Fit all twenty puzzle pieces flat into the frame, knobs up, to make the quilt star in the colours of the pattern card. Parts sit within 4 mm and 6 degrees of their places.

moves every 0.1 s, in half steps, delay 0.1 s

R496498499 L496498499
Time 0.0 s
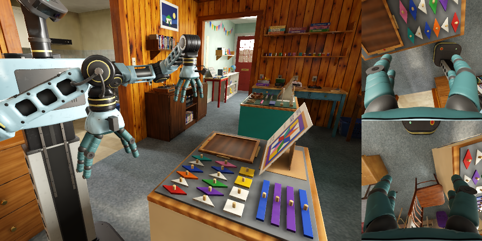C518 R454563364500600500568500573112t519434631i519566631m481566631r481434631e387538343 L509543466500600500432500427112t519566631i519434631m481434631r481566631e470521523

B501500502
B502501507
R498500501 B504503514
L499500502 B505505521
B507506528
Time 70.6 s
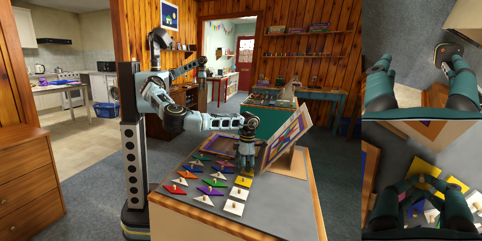C518 R569618443500600500503500400009t519488631i519513631m481510630r481490630e493558437 L544562663500600500494500400112t519566631i519434631m481434631r481566631e478540682

Rt500508496i500487494m500489495r500510495
Rt500507497
R498496499t500508497i500488495r500507497
R499478502e502490499
R502456509e507482498
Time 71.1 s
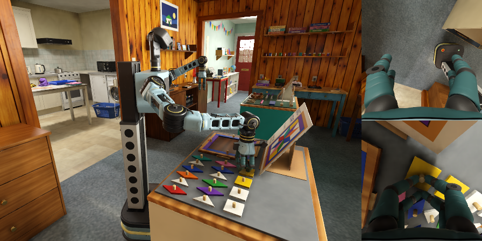C518 R569617443500600500503500400007t519489630i519512630m481506628r481494628e493558437 L544562663500600500494500400112t519566631i519434631m481434631r481566631e478540682

R508442536
R516444567
R524458596
R529476610
R529488617
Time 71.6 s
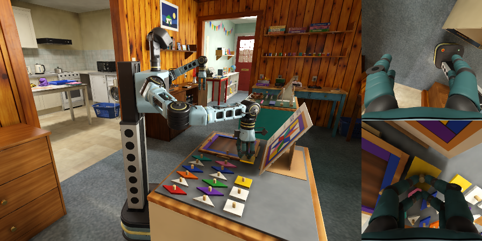C518 R574607458500600500503500400007t519489630i519512630m481506628r481494629e500557441 L544562663500600500494500400112t519566631i519434631m481434631r481566631e478540682

R528496618
R530498619500500500500
R530498619e559506563
R530500619e558502567
R530498619
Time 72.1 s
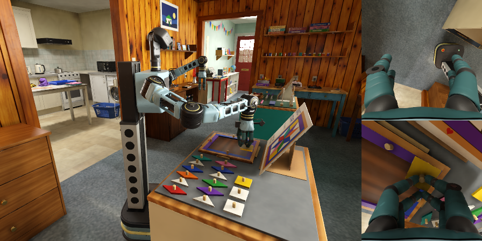C518 R582607486499600500503500400007t519489630i519512630m481506628r481494629e513559454 L544562663500600500494500400112t519566631i519434631m481434631r481566631e478540682

R529498617
R528500614
R526502605
R522504592
R517512565
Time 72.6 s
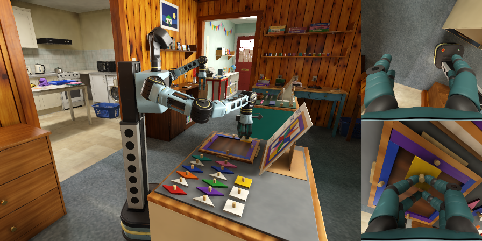C518 R589607511499600500503500400007t519489630i519512630m481506628r481494629e524559472 L544562663500600500494500400112t519566631i519434631m481434631r481566631e478540682

R511518543
R505514520
R500506506
hold
hold
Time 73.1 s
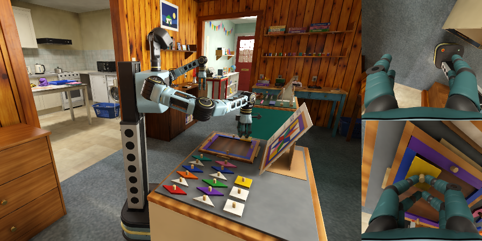C518 R591610517500600500503500400007t519489630i519512630m481506628r481494629e526560477 L544562663500600500494500400112t519566631i519434631m481434631r481566631e478540682

hold
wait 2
R497516497501502498500
R495532496501504498500
R495536496
R497528497
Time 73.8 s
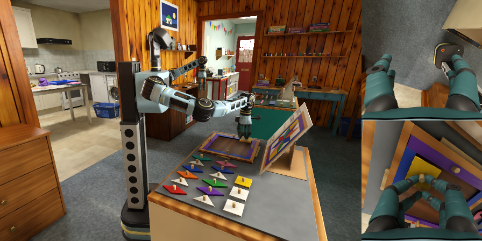C518 R591613517500600500501500400007t519489630i519512630m481506628r481494629e525562477 L544562663500600500494500400112t519566631i519434631m481434631r481566631e478540682

R501518498
R504510499
R506506502
R504502501
R502500501
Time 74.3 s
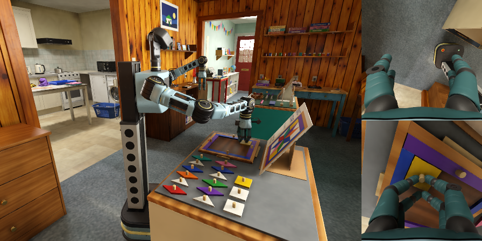C518 R592617517500600500501500400007t519489630i519512630m481506628r481494629e525563478 L544562663500600500494500400112t519566631i519434631m481434631r481566631e478540682

R499500498t500505498i500490496m500495498r500505498
Rt500502499i500497499m500498499r500502499
Rt500499500i500501500m500501500r500499500
Rt500497500i500503500m500503500r500497500
Rt500495500i500505500m500505500r500495500
hold
Ri500502500m500505501r500495501
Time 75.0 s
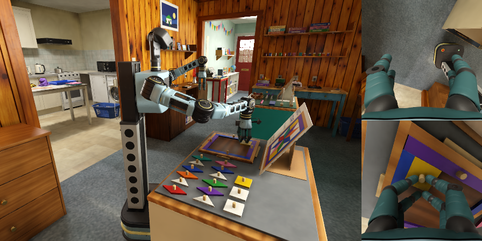C518 R592617517501600500501500400015t519485630i519516631m481509629r481490629e525563478 L544562663500600500494500400112t519566631i519434631m481434631r481566631e478540682

Rt500498500i500501500m500506501r500495501
Rm500506502r500495502
Rt500499501i500501501r500495502
Ri500501500m500503501
Rm500502501
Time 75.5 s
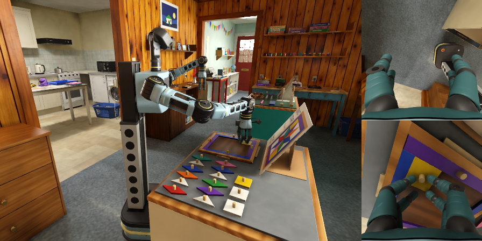C518 R592617517501600500501500400020t519482631i519518631m481517631r481482631e525563478 L544562663500600500494500400112t519566631i519434631m481434631r481566631e478540682

hold
Rr500499500
R497496497m500501500
R495474490
R490452476e501480475
R477450443e487482442
R464464408
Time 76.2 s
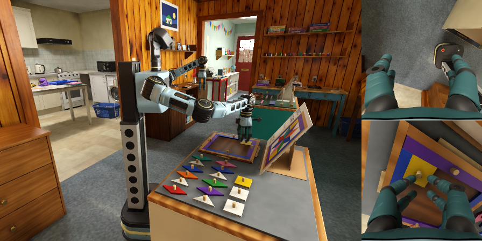C518 R591611513501600500501500400020t519482631i519518631m481518631r481482631e524560473 L544562663500600500494500400112t519566631i519434631m481434631r481566631e478540682

R455480383
R451492374
R449498373
R449500373
R449500373
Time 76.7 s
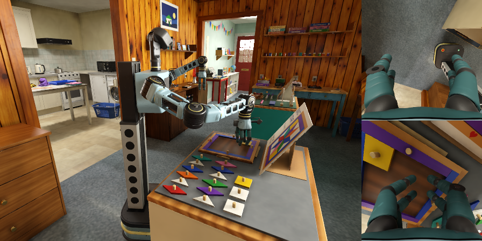C518 R580609486502600500501500400020t519482631i519518631m481518631r481482631e510561451 L544562663500600500494500400112t519566631i519434631m481434631r481566631e478540682

R450500371499498502500e434482431
R452500372e433476437
R451500374e434476446
R451500375499500502500e433474452
R451500375
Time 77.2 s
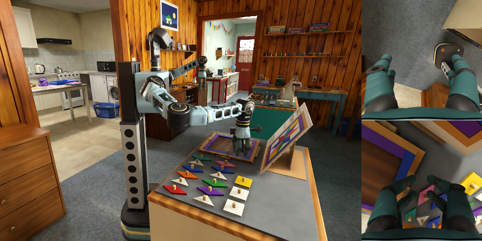C518 R568609457501600500502500400020t519482631i519518631m481518631r481482631e494556437 L544562663500600500494500400112t519566631i519434631m481434631r481566631e478540682

R451500375
R451500374
R451498374
R451498375
R451498375
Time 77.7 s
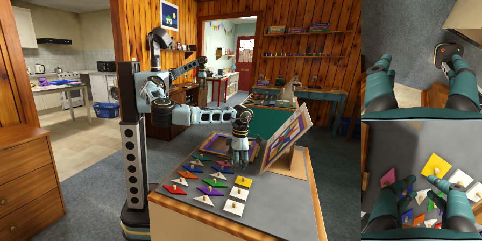C518 R557609428500600501502500400020t519482631i519518631m481518631r481482631e480550430 L544562663500600500494500400112t519566631i519434631m481434631r481566631e478540682

R451500375
R452500378
R452500378
R455500387500498500500
R460502399
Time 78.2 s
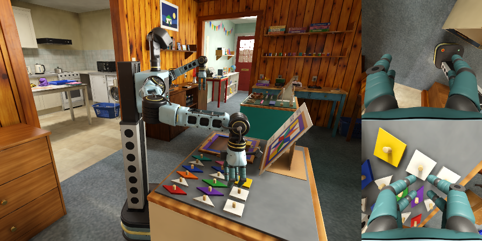C518 R545609400500600501502501400020t519482631i519518631m481518631r481482631e475547429 L544562663500600500494500400112t519566631i519434631m481434631r481566631e478540682

R468508422
R477510443
R486508469
R493504488
hold
